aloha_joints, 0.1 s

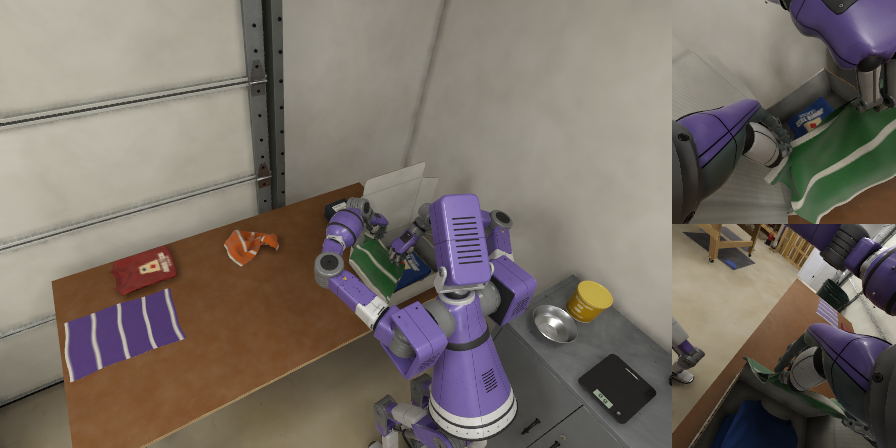R joints 112 51 -72 123 106 -68 -19, 388 -57 229, 0 0 -100, 0 100 0, 0, tips 13 47 121, 23 55 125, 3 56 126, -12 50 122. L joints 120 21 -84 78 112 -66 -37, 538 -50 228, 0 0 -100, 0 100 0, 0, tips 19 -49 121, 23 -59 126, 5 -48 121, -13 -51 122. Torso joints 410. Base. Camera -293 734 1390, 58 -41 -70, -51 -86 8
[2.099, 0.366, -1.468, 1.354, 1.951, -1.156, -0.638, 0.00, 0.019, -0.049, 0.121, 0.023, -0.059, 0.126, 0.005, -0.048, 0.121, -0.013, -0.051, 0.122, 1.953, 0.893, -1.264, 2.148, 1.842, -1.183, -0.339, 0.00, 0.013, 0.047, 0.121, 0.023, 0.055, 0.125, 0.003, 0.056, 0.126, -0.012, 0.050, 0.122, 0.410, 0.000, 0.000, 0.000]

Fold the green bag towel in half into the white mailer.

[2.086, 0.318, -1.480, 1.329, 1.933, -1.128, -0.624, 0.00, 0.021, -0.076, 0.104, 0.020, -0.034, 0.115, 0.005, -0.045, 0.120, -0.013, -0.051, 0.122, 1.928, 0.957, -1.268, 2.157, 1.858, -1.180, -0.403, 0.00, 0.020, 0.077, 0.103, 0.019, 0.033, 0.115, 0.005, 0.043, 0.119, -0.013, 0.051, 0.122, 0.410, 0.000, 0.000, 0.000]
